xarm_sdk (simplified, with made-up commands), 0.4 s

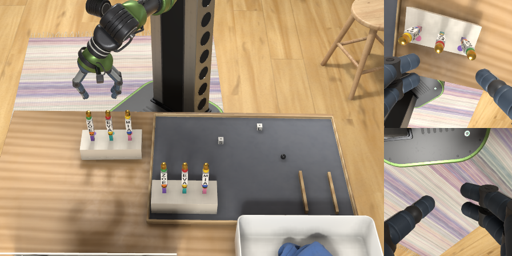R 73 -199 641, 0 -1 -100, 100 0 0, 27, tips 0 -23 145, 12 22 147, -12 22 147. L 610 308 1055, 0 0 -100, 76 -65 0, 59, tips 0 39 145, 12 -38 146, -12 -38 147. Base. Camera 1330 1181 2102, -54 -42 -73, -63 78 2
right.set_servo_cartesian([73.4, -198.8, 640.6, 179.9, 0.3, 90.2])
right.set_gripper_position(184)
right.move_thumb(0.0, -22.9, 145.5)
right.move_index(11.5, 21.6, 146.7)
right.move_middle(-11.5, 21.6, 146.7)
left.set_servo_cartesian([610.1, 307.6, 1055.5, -180.0, 0.1, 49.5])
left.set_gripper_position(400)
left.move_thumb(0.0, 38.8, 145.2)
left.move_index(11.5, -37.7, 146.1)
left.move_middle(-11.5, -37.7, 146.6)
base.move(0.0, 0.0, 0.0)

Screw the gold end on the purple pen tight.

finish()
